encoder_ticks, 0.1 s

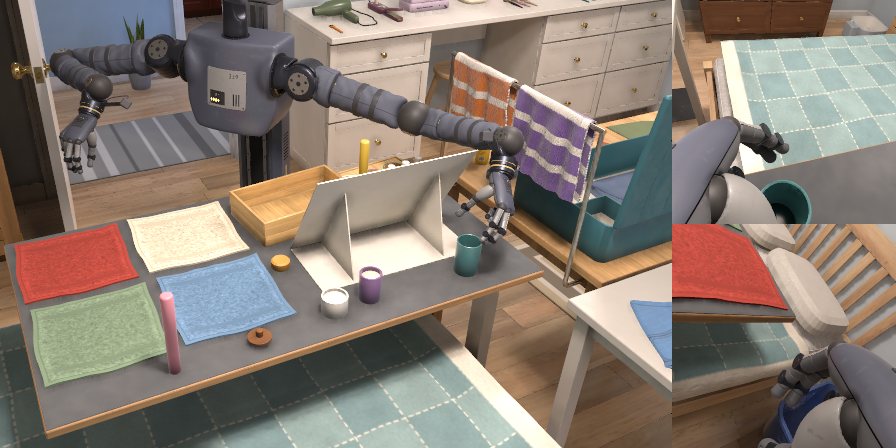R joints 41 78 -43 141 44 -74 64, 441 -277 81, 14 0 -99, 99 -2 14, 36, tips 15 21 124, 24 72 126, 7 73 126, -10 40 66, -22 39 59. L joints 6 80 28 38 94 -75 6, 401 785 129, 40 -53 -75, -66 -73 16, 86, tips 15 4 124, 24 -97 126, 6 -97 125, -10 -40 66, -21 -39 59. Torso joints 580. Base. Camera 1835 950 1004, -80 -28 -53, -35 94 3
2515,2936,1560,3657,2551,1207,2772,36,15,21,124,24,72,126,7,73,126,-10,40,66,-22,39,59,2120,2953,2362,2482,3120,1193,2119,86,15,4,124,24,-97,126,6,-97,125,-10,-40,66,-21,-39,59,580,0,0,2048

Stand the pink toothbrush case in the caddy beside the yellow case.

2514,2936,1560,3657,2550,1207,2773,36,15,21,124,24,72,126,7,72,126,-10,40,66,-22,39,59,2113,2940,2372,2481,3120,1199,2103,86,15,3,124,24,-97,126,6,-97,125,-10,-40,66,-21,-39,59,580,0,0,2048
